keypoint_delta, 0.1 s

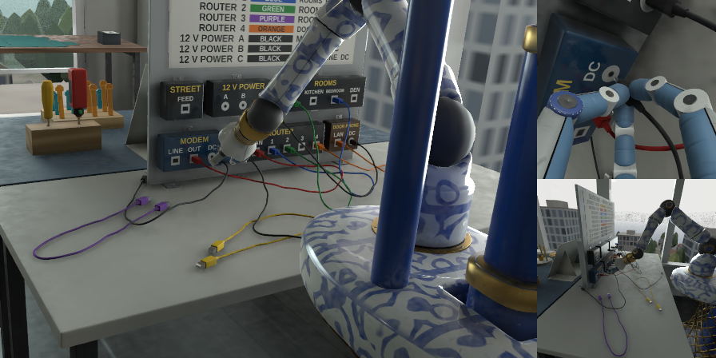R -84 430 1418, -39 60 70, 30 80 -52, 4, tips 0 -6 145, 11 5 146, -12 4 146. Base. Camera 1315, 2 32 95, 100 -7 0

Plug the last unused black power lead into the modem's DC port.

R498500504498497501501504497t500504498i473490482m530493480 B500500500
